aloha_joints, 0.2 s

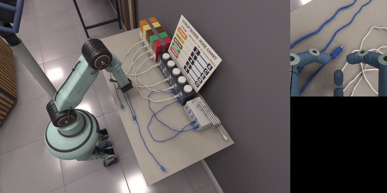R joints -11 36 129 -86 -38 76, 376 233 41, 7 65 -75, 90 29 33, 32, tips 0 -24 133, 21 12 132, -21 12 133. Torso joints 316. Base. Camera 247 -498 1086, 19 45 -87, 92 -40 -1
[-0.183, 0.632, 2.244, -1.507, -0.671, 1.327, 0.22, 0.000, -0.024, 0.133, 0.021, 0.012, 0.132, -0.021, 0.012, 0.133, 0.316, 0.000, 0.000, 0.000]

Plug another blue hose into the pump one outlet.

[-0.227, 0.685, 2.217, -1.428, -0.667, 1.279, 0.22, 0.000, -0.024, 0.133, 0.021, 0.012, 0.132, -0.021, 0.012, 0.132, 0.316, 0.000, 0.000, 0.000]
